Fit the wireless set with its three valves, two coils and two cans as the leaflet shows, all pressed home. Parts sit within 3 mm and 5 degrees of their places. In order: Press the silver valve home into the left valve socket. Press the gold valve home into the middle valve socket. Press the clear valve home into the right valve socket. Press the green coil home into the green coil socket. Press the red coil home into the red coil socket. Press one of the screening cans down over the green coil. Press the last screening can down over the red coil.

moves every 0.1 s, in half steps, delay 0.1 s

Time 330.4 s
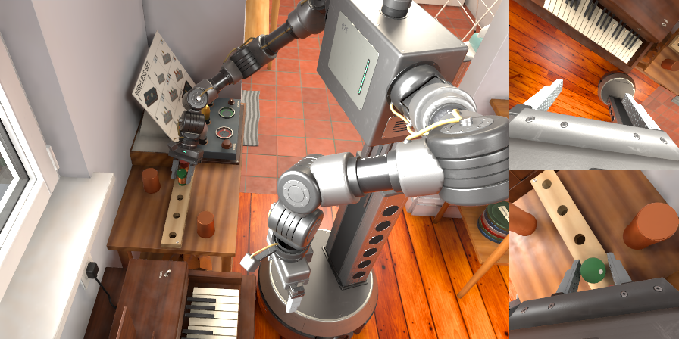C547 R455785497482587454407500536048e510703571 L532697353500600500471500596110e583593343

hold
hold
R502500501500500500475
hold
R500500500
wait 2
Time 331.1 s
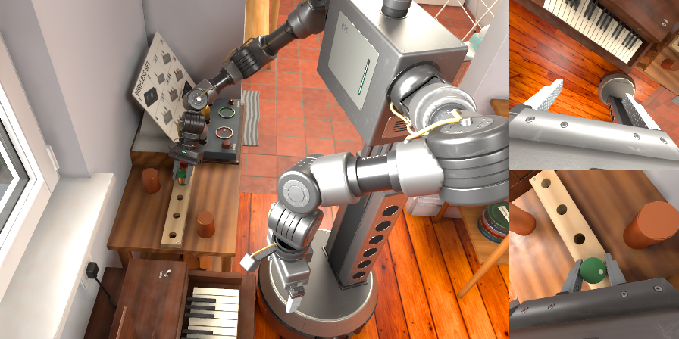C547 R455786497482587454407500536035e510704570 L532697353500600500471500596110e583593343

hold
R500492500
R500476500
R505456503
R513438506500502500500e498484539
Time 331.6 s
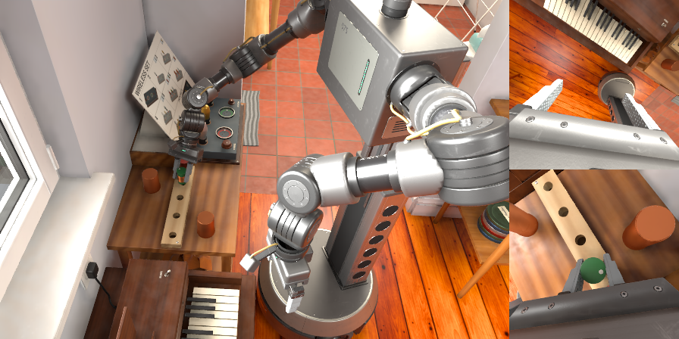C547 R455782497482587454407499536034e510703571 L532697353500600500471500596110e583593343

R530432519500506500500e510484559
R551432540500514500500e529488578
R566442559498520499500e546492591
R568454575498526499500e554488597
R564466586500528500500
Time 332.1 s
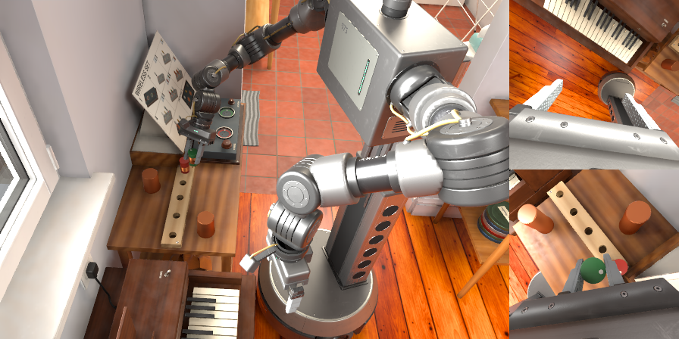C547 R467766507476587456412499547034e515700588 L532698353500600500471500596110e583593343

R558474592500528500500
R553484598500528500500
R547490601500530500500
R543494604500530500500
R538498608500530500500
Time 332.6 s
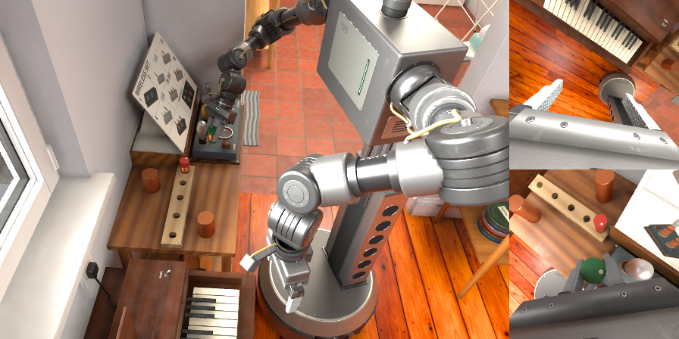C547 R481760532465587464427499569034e531692612 L532697353500600500471500596110e583593343

R531504610500528500500
R527508610500528500500
R523512612500530500500
R516516612500530500500
R510522614500528500500
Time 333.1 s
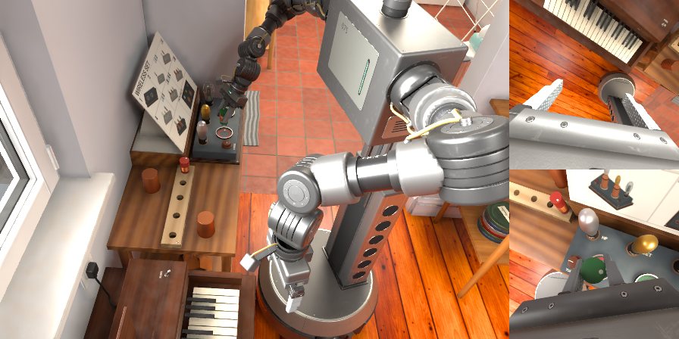C547 R488762561457587475448500586034e545676630 L532697353500600500471500596110e583593343

R506526613500528500500
R501528605502524501500
R495528592502516501500
R495522571500510500500
R496516547
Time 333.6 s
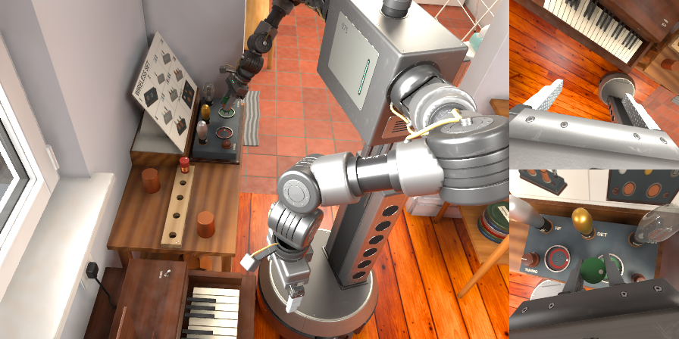C547 R488769589453587484466499594034e549664636 L532697353500600500471500596110e583593343

R495508526
R499504509
hold
hold
hold
hold
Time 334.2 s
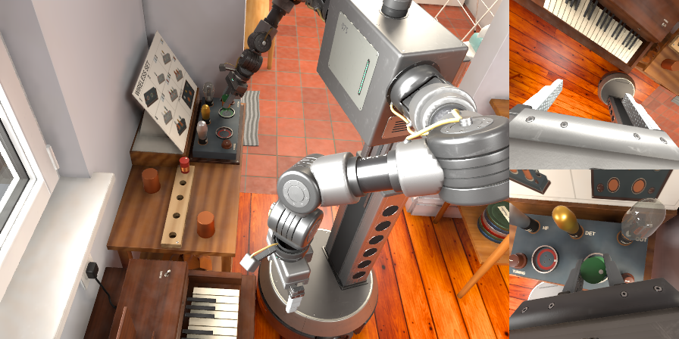C547 R488771593453587484467500595034e550663637 L532697353500600500471500596110e583593343

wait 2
R501502498501500498500
R503508499500500493500
R503512499500498488500
R501512498
R500510500
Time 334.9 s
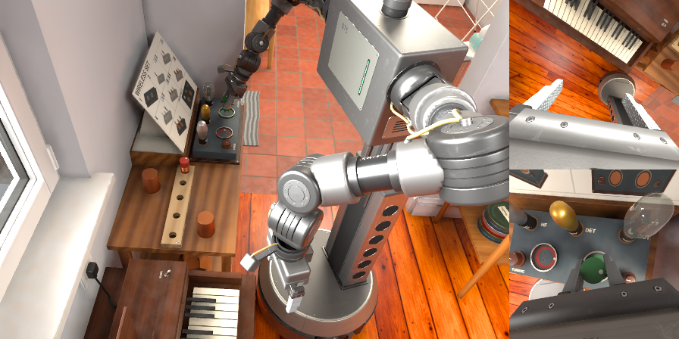C547 R488773593458589484467501594034e549664636 L532697353500600500471500596110e583593343

R500510500
R503510499
R503512499
R500512500
R503514499
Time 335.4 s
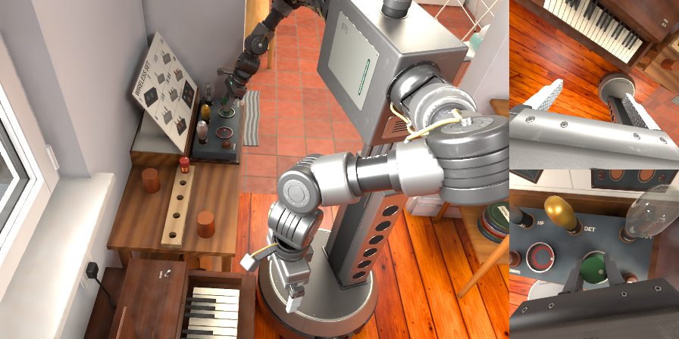C547 R488775593458589484467501594034e549667635 L532697353500600500471500596110e583593343

R500512500
R500512500
R500510500
R500512500
R500514500
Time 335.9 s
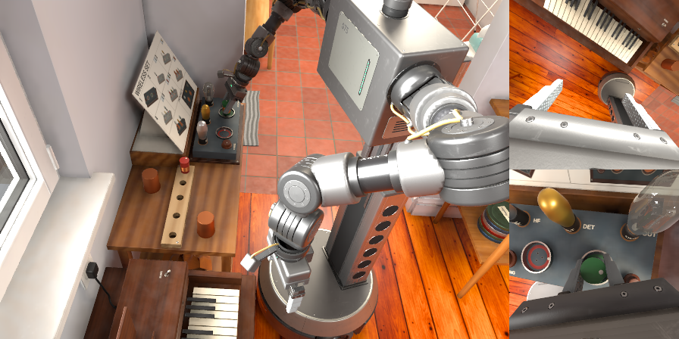C547 R488778593457589484467501594034e550670634 L532697353500600500471500596110e583593343

R500518500
R500524500
R500528500
R498532499
R498536499
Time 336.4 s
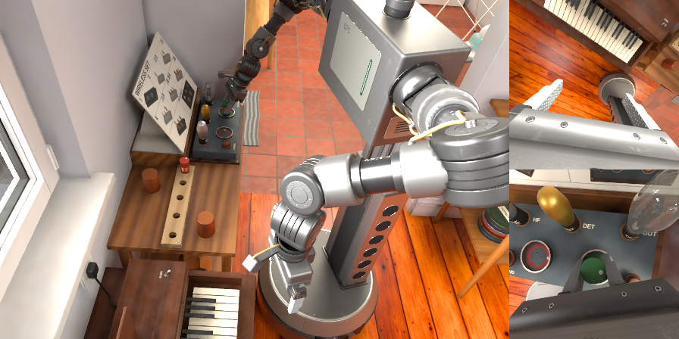C547 R489778593457589484467500594034e551671634 L533697352500600500471500596110e583593343

R493506503500500500500
R496506502499500497500
hold
hold
hold
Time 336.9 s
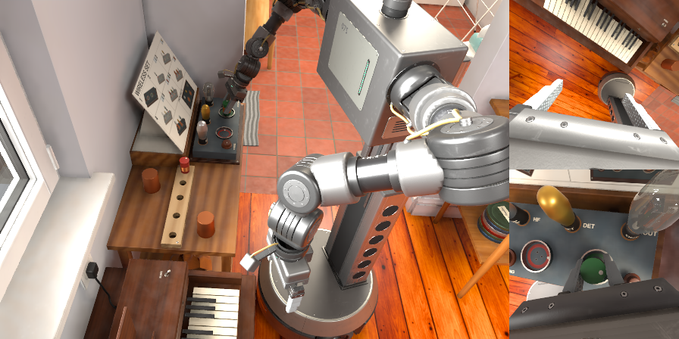C547 R489778593457589484466501594034e551670635 L532697353500600500471500596110e583593343

hold
R497500498
R496496500
L497500501
hold
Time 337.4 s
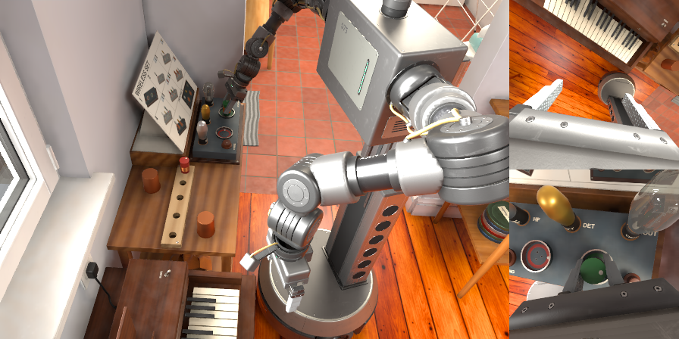C547 R489778593458589484466501594034e551670635 L531697353500600500471500596110e583593343

hold
R497494498 L501502498
hold
hold
R501498498500500500500
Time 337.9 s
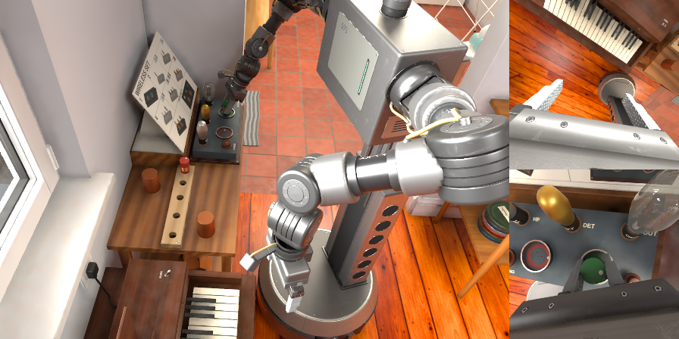C547 R489778593458589484466501594034e551670635 L531697353500600500471500596110e583593343

hold
hold
hold
R500500500
hold
hold
